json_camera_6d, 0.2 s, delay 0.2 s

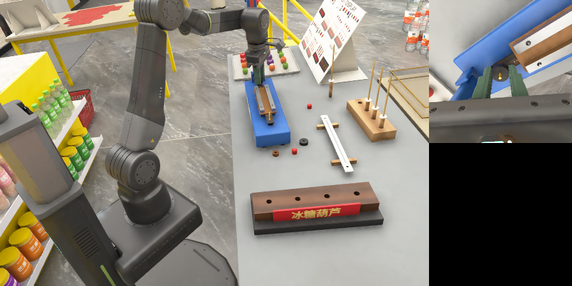R 171 -242 1221, 15 75 65, -45 64 -63, 26. Base. Camera 664, -15 -79 -60
{"arm": {"position": [0.171, -0.242, 1.221], "rotation": [0.883, 0.198, -0.425, -0.446, 0.637, -0.629], "gripper": 0.026}, "base": [0.000, 0.000, 0.000]}

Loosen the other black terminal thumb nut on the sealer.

{"arm": {"position": [0.170, -0.242, 1.221], "rotation": [0.934, -0.321, 0.157, 0.326, 0.588, -0.740], "gripper": 0.000}, "base": [0.000, 0.000, 0.000]}
